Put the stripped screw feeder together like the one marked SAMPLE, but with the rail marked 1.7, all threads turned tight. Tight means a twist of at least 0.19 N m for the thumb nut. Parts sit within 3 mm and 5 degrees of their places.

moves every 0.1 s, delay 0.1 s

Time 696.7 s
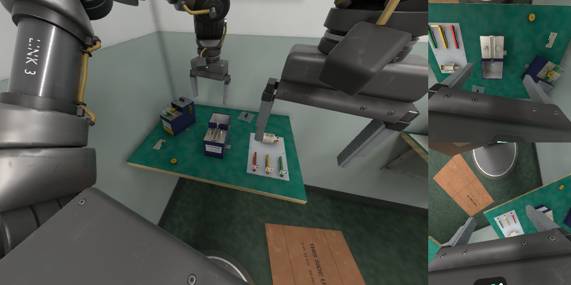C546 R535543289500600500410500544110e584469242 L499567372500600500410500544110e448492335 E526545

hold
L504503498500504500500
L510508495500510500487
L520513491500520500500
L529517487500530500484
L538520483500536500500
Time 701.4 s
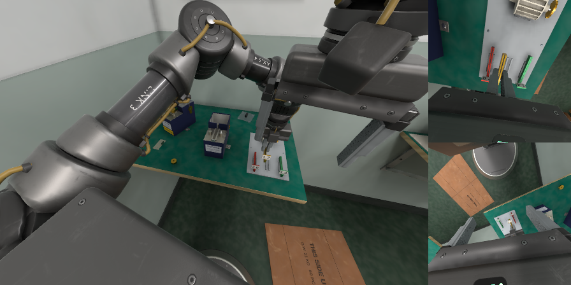C545 R535543289500600500410500544110e584469242 L552609349500600501597500476007e496518335 E526545

L444468523
L440470524
L441472524
L445475523
L451480520
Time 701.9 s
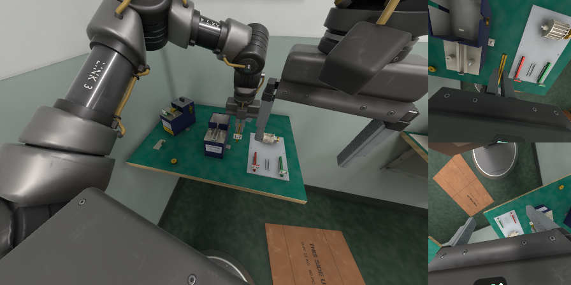C546 R535543289500600500410500544110e585469242 L524593360501600500597499476007e469505341 E526545

L458488517
L466498514
L476508510e479509508
L485513506e487513509
L492510503
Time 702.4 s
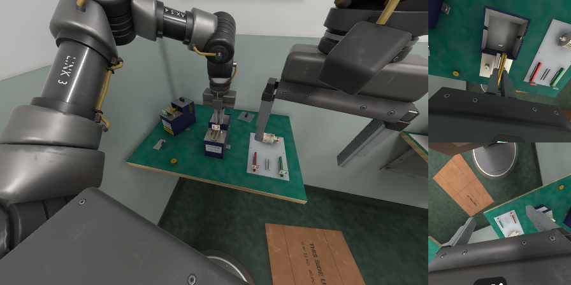C545 R535543289500600500410500544110e585469242 L507591367500600500597500476007e452503343 E526545

L497504502
hold
L501500499
hold
hold
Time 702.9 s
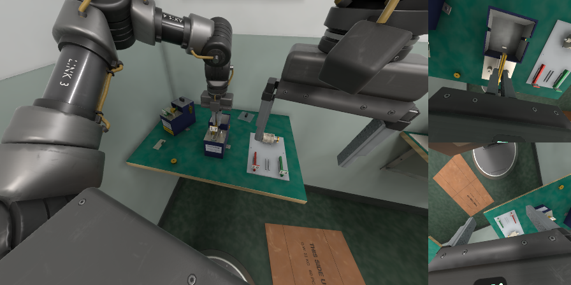C545 R535543289500600500410500544110e584469242 L505593368500600500597500476007e450505345 E526545

hold
hold
L501500501
L501501502
L501503502
L500503502500501500500
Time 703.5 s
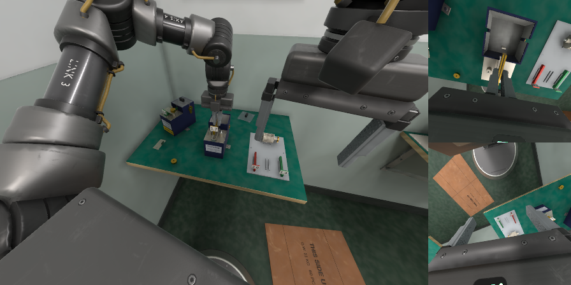C546 R535543289500600500410500544110e584469242 L506594369500600500597500476007e450505345 E526545

L500503501
L500502500
L499501500
hold
L498501500
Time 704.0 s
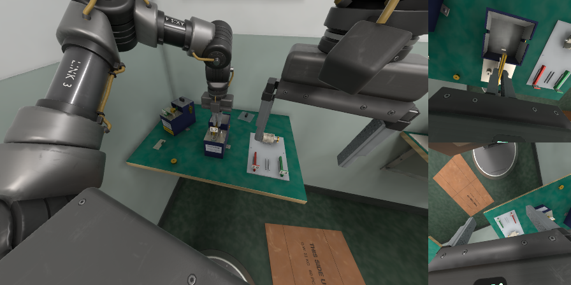C545 R535543289500600500410500544110e584469242 L506595369500600500597500475007e451506345 E526545

hold
hold
L501501500
hold
hold
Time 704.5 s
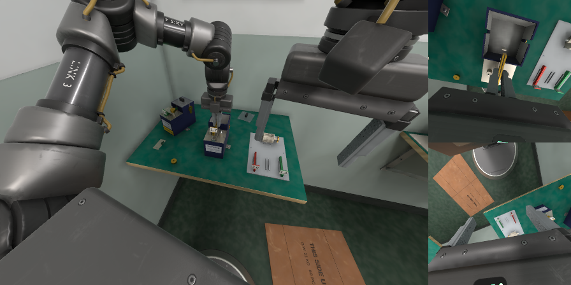C546 R535543289500600500410500544110e584469242 L505595369500600500597500475007e450507345 E526545

hold
L500502499
L500505500
L500508500
L500509501
L500509500
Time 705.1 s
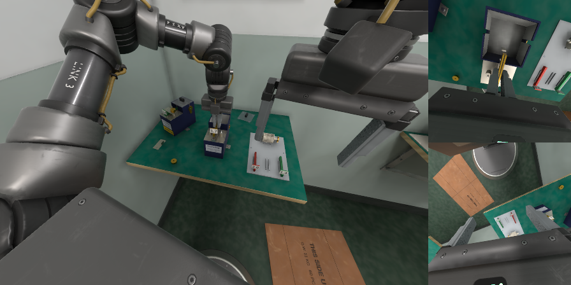C546 R535543289500600500410500544110e584469242 L506597369500600500597500475007e451508346 E526545

L500506500
L500504499
L500502498
L500503498
L500505499
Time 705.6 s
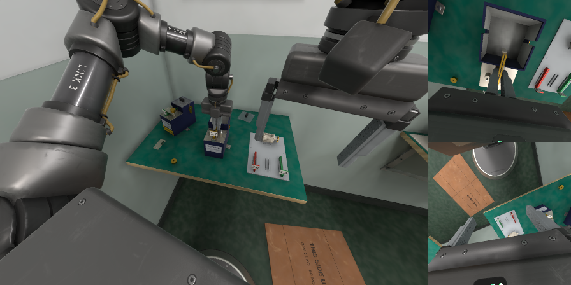C546 R535543289500600500410500544110e584469242 L506600369500600500597500476007e451510347 E526545

L500506500
L500506501
hold
hold
hold
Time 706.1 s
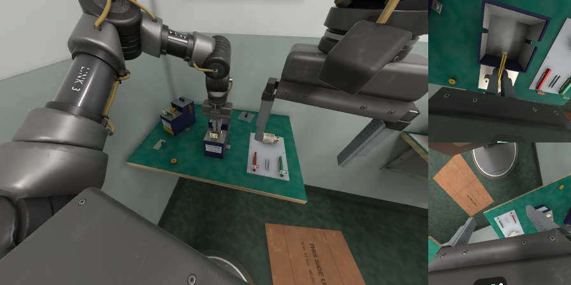C545 R535543289500600500410500544110e584469242 L505603369500600500597500476007e451511348 E526545

L500500500500500500510
L500500500500500500509
hold
hold
L500494500
L500484500
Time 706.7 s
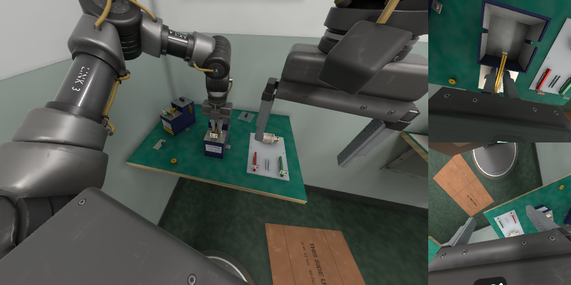C546 R535543289500600500410500544110e584469242 L505603369500600500597500476016e451511348 E526545

L499472497501500501500
L495462491502500504500
L489459483503500506500e500468480
L484461474504500508500
L478465465504500510500
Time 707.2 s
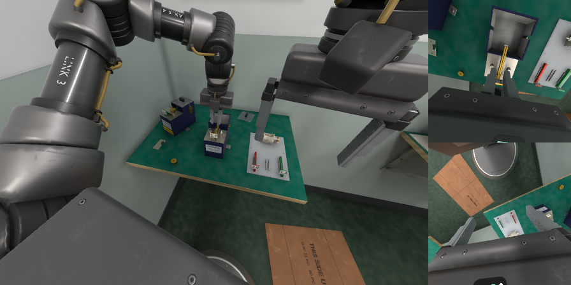C546 R535543289500600500410500544110e584469241 L503589366496600503597505476016e450502342 E526545

L475467459505500511500e499461467
L473469455505500512500e501459463
L472470454506499513500e503459458
L472472454505499513500e504463457
L472473455505500513500e504468457
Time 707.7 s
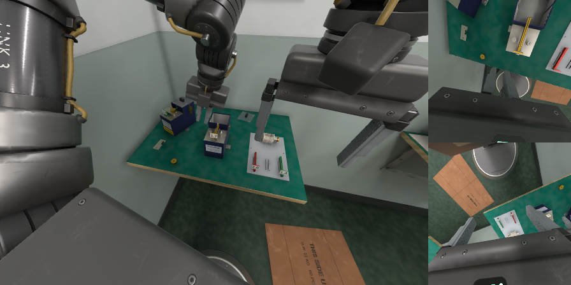C545 R535543289500600500410500544110e584469242 L491572346478597512594525477016e449483326 E526545

L473473456505500513500e502473459
L473474457504500512500e500477461
L475475459504499510500e497480462
L478478463503499508500e495483465
L483483471502500506500
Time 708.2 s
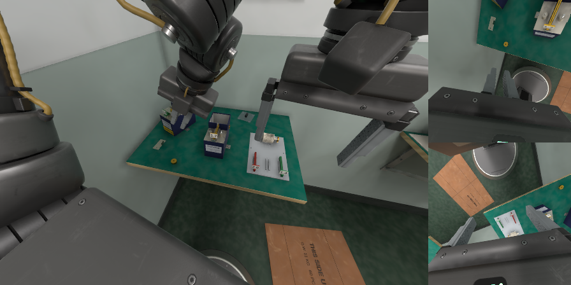C546 R535543289500600500410500544110e584469242 L478559324459589521587545481016e448469305 E526545

L488488479501500505500
L494494488
L498498495
hold
hold
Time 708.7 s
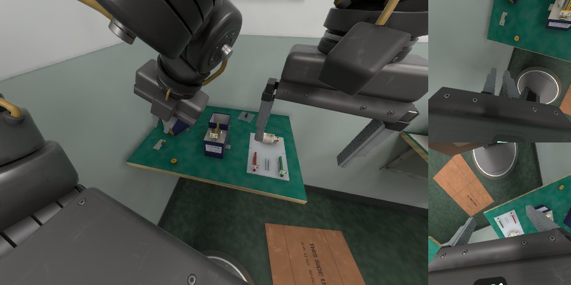C545 R535543289500600500410500544110e584469242 L472553315453585523584551482016e446465296 E526545

hold
hold
B501500506
B504500516
B507500528
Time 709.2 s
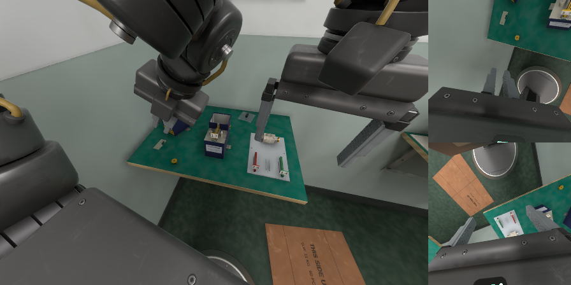C545 R535543289500600500410500544110e584469241 L472553315453585523584551482016e447465296 E526545

L498500501 B510500539
B513501550
R499500501 B515501559
B517501567
B519501573
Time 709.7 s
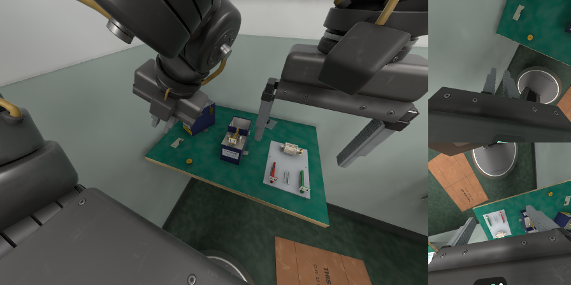C545 R535543289500600500410500544110e584469239 L472553315453585523584551482016e447465296 E526545

R499500500 B520501578
B521502582
B521502582
B521502581
B520502579
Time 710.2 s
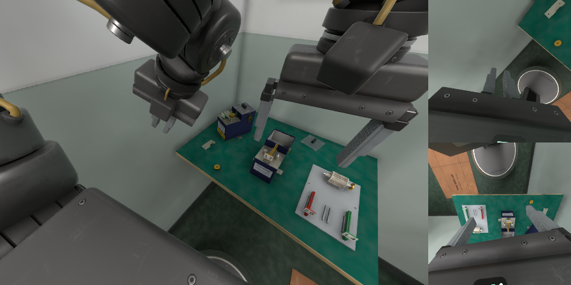C546 R535543289500600500410500544110e584469242 L472553315453585523584551482016e446465296 E526545

B519502576
B518501570
B516501563
B514501555
B512501547
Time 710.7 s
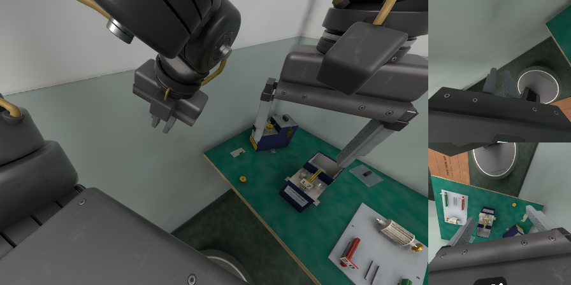C546 R535543289500600500410500544110e584469239 L472553315453585523584551482016e447465296 E526545

B509501535
B506500523
B503500512
R502500498 L501499499
hold
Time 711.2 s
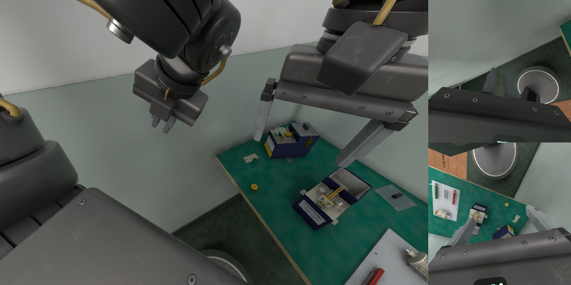C546 R535543289500600500410500544110e584469241 L472553315453585523584551482016e446465296 E526545

hold
hold
R499500501
hold
hold
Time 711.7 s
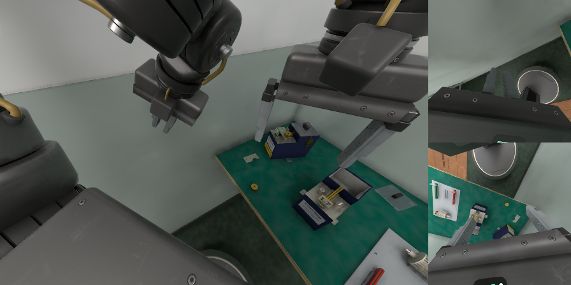C546 R535543288500600500410500544110e585469242 L472553315453585523584551482016e446465296 E526545

hold
E496500
E478498
E448496
E413493
E383492
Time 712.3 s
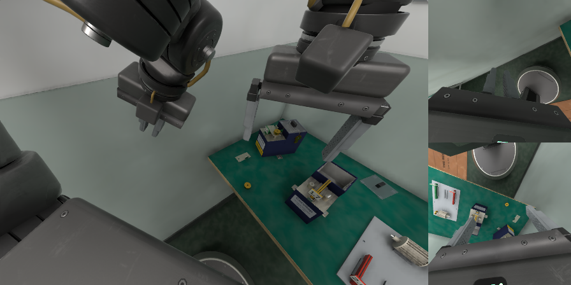C545 R528543292500600500406500534110e583469251 L463553311451585518586551492016e439465289 E519545

E366490
E364490
E378491
E406493
E443496
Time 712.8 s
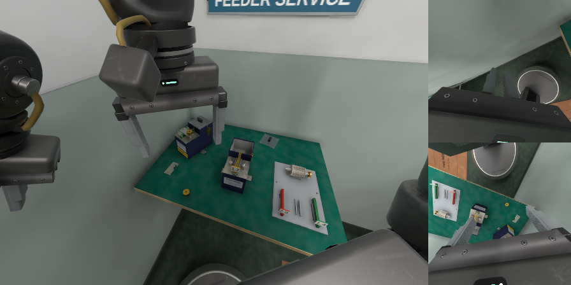C542 R485544294500600500405500469110e553470295 L422554269450585484573551546016e416466238 E482542

hold
hold
hold
hold
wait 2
R497509504500501500500
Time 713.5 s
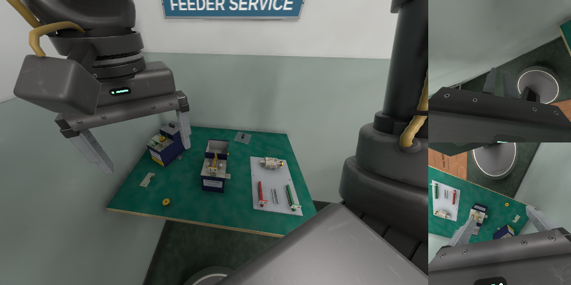C542 R476545291500600500410500456110e544470302 L417554258453585477566551556016e416466226 E474542

R492518509500503500487
R485530518500506500500
R479536526500508500467
R473541533500510500500
R470542537500511500473
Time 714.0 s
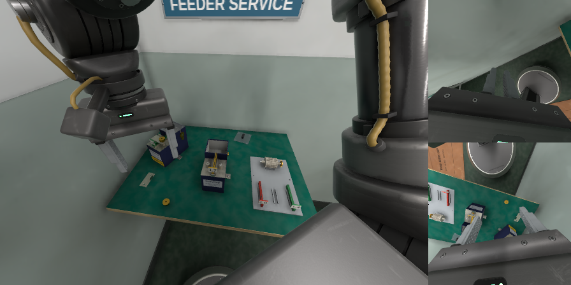C542 R470557299500600500407500464077e536475308 L417554258453585477566551556016e416466226 E474542

R470543537500513500500
R472543535501514501473
R475543530501514501500
R478543527501514501479
R479544526501514501500
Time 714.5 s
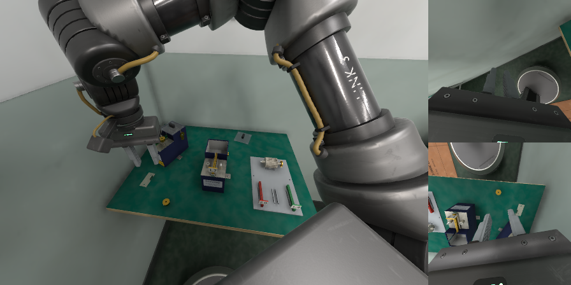C542 R456579316501600499401500486030e519489318 L417554257453585477566551555016e416466226 E474542

R478544527501514501500
R476545529500514500500
R474546532500514500500
R475546531501513501500
R477546528501512501500
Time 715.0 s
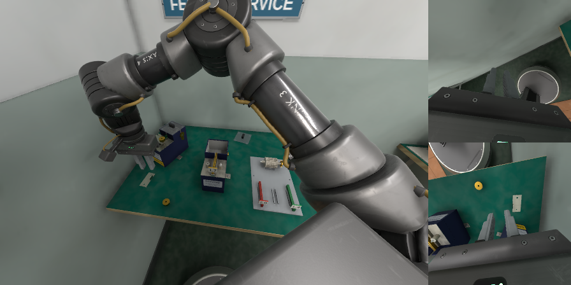C542 R444602331501600499401501510022e505507325 L417554257453585477566551555016e416466226 E474542

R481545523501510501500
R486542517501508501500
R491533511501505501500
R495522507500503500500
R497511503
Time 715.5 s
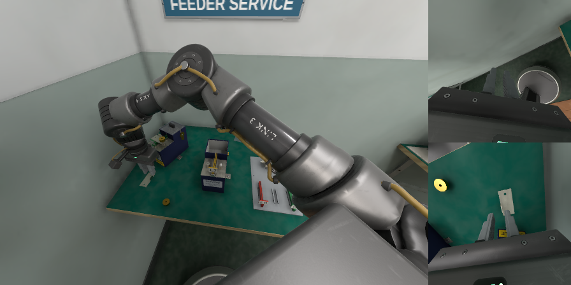C542 R437622340500600500403500524022e495526327 L417554257453585477566551555016e416466225 E474542

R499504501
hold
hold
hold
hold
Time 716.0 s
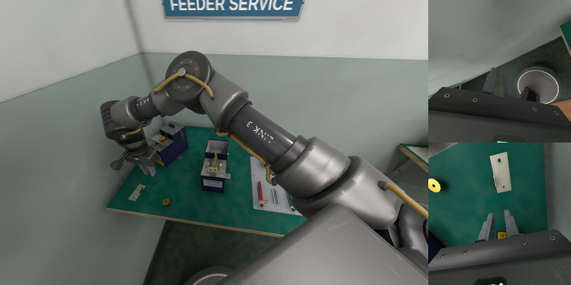C542 R436624341500600500403500525022e493529327 L417554258453585477566551556016e416466226 E474542

R497493493
R494487485501501501500
R491489476501502501500
R489496471500503500500
R490505472
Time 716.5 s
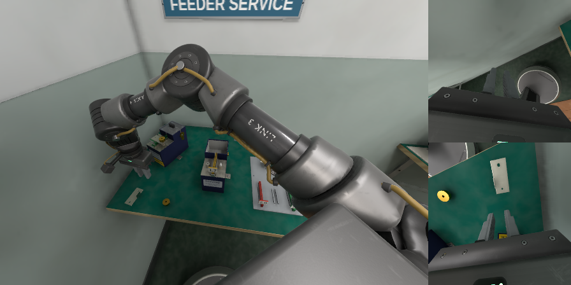C542 R433621334499600501404499527022e493526325 L417554258453585477566551556016e416466226 E474542

R491509477500501500500
R495508486
R497503491
R499500496
hold
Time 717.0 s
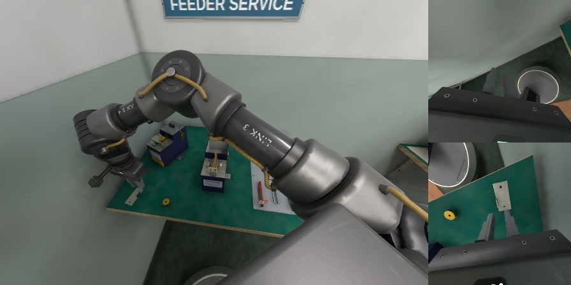C542 R430623325500600501404500528022e489528321 L417554258453585477566551555016e416466226 E474542

hold
R499505496
R498510491500501500500
R497514488500502500500
R497515489500502500500
R498514493e497515502
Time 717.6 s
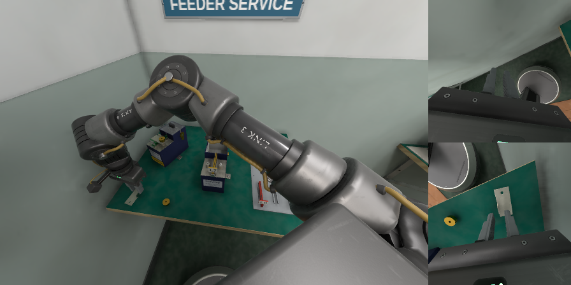C542 R429627322500600501405500530022e487530321 L417554258453585477566551556016e416466226 E474542

R500511498500500500478e499514504
R501506501
R500502500
hold
R500498499500501500500
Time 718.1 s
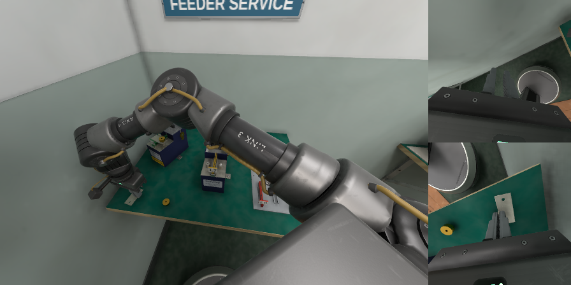C542 R429631321500600500405500530001e486535321 L417554257453585477566551555016e416466225 E474542

R500488500500503500500
R501475501500506500500
R505466502500519500500
R510464502500532500500
R517467504500540500500
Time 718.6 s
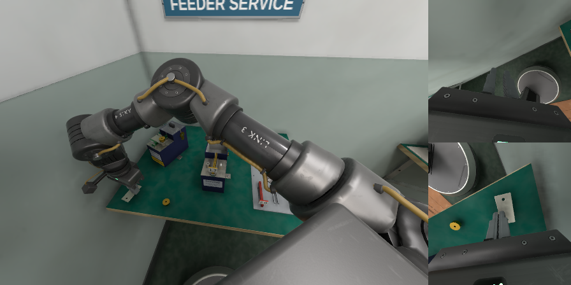C542 R430623321500600500409500541001e488530321 L417554257453585477566551555016e416466226 E474542

R522473505499542500500
R526478507499543500500e526486519
R527481507500543500500e526485517
R525483506500542500500e524483513
R523485505500542500500e522486511
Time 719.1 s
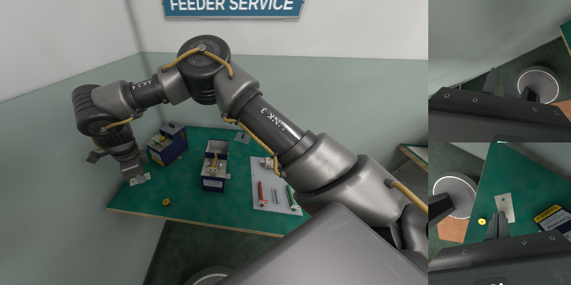C542 R440609323499600500460499592001e500522330 L417554257453585477566551555016e416466225 E474542

R520487504499543500500e520484507
R519488504499543500500e518487506
R519488505500542500500e518485504
R521488505500542500500e520488506
R522488506500543500500e522492509
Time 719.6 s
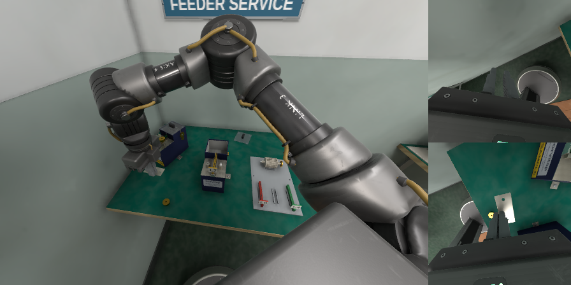C542 R451603326499600500532500595001e510515334 L417554257453585477566551555016e416466226 E474542

R523490506499543500500e522490507
R522491505499542500500e520490506
R521491505500542500500e519494507
R520491505500543500500e519492504
R520492505499543500500e519490502
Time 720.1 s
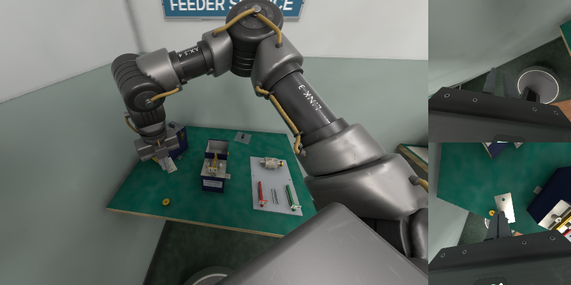C542 R462598329499600501588501547001e521511338 L417555258453585477566551556016e416466226 E474542

R522491505499543500500
R523492505500542500500
R524493506500542500500e522491502
R523493506499542499500e522489501
R523492505499543500500e523494503
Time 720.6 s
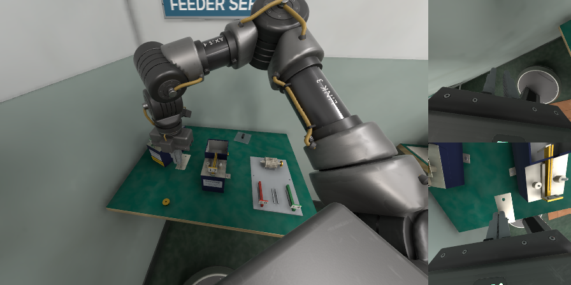C542 R473594331499600501597501474001e533507340 L417554257453585477566551555016e416466225 E474542

R523493505499543500500e524498505
R526495507500542500500e526492500
R529495508500542500500e528492500
R532496507500543500500e531497503
R533498507499542500500e532502505
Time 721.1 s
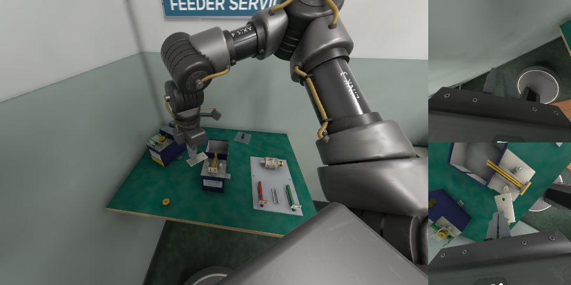C542 R486591334499600501553501415001e546503341 L417554257453585477566551555016e416466225 E474542

R530504508499540500500
R526509507499536500500
R519513505499526500500
R512514503500515499500
R505510501500507499500
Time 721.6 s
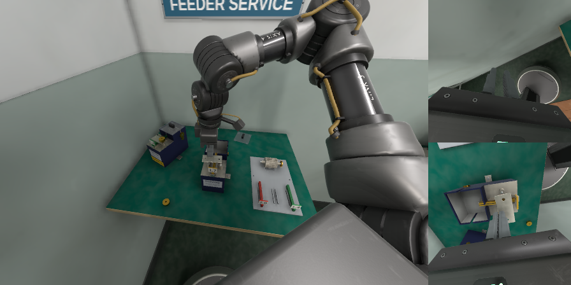C542 R500593338499600500491500400001e560507345 L417555257453585477566551555016e416466226 E474542

hold
hold
hold
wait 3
R500502501
R500505501500499500500
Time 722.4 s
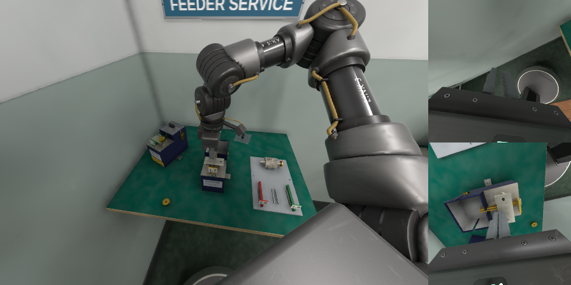C542 R501596338500600500485500401001e560509346 L417555257453585477566551555016e416466226 E474542

R501506501
R500505500
R500505500
R500505500
R500505500
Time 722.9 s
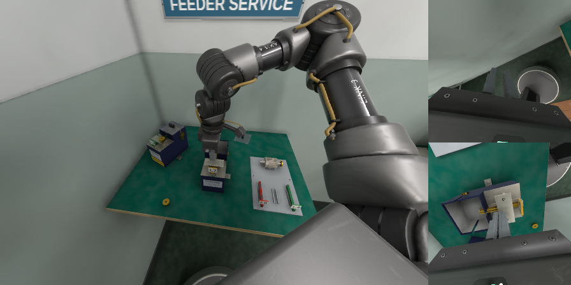C542 R501598339500600500486500401001e560510346 L417555257453585477566551555016e416466226 E474542

R500505500
R500505500
R500504500
hold
hold
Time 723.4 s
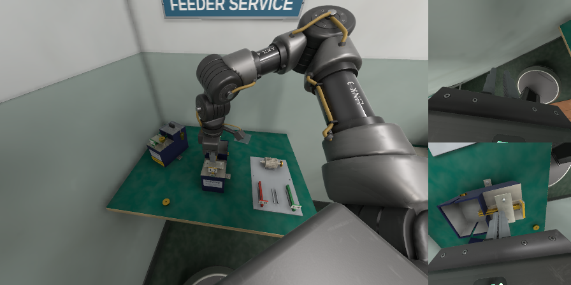C542 R501601339500600500486500401001e559512347 L417555258453585477566551556016e416466226 E474542

R500501500500500500514
hold
hold
hold
hold
hold
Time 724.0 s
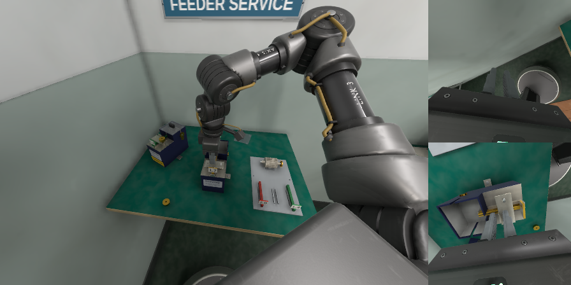C542 R501601339500600500486500401015e559512347 L417555257453585477566551555016e416466226 E474542

R502493500
R506483501500498500500
R515479504500492500508e520486491
R528484507500483500500e531488490
R542493511500474500523e543493491
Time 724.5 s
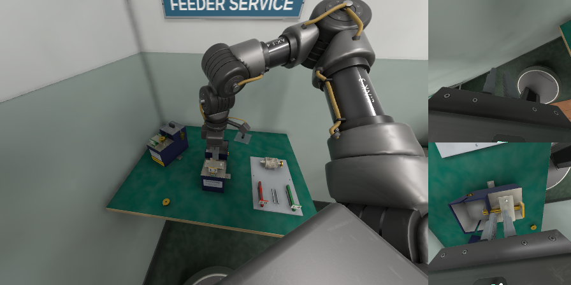C542 R505595340500600500494500400015e563509346 L417554258453585477566551555016e416466226 E474542

R553501514500467500500e552502492
R559507516500462500522e557511492
R563511517501459499500e560518490
R563513517501458499511e558522488
R560514516501458499500e554524486
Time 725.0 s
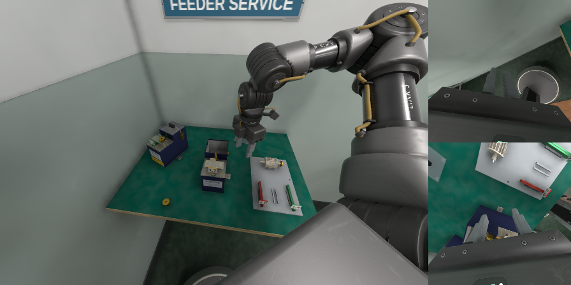C542 R533597347499600500553501415058e590511341 L417554257453585477566551555016e416466226 E474542

R555517515500459499500e548526486
R549521514501460499500e540527487
R542525512501464499500e533527489
R535528510501470499500e527526491
R528528508500478499500e521522493
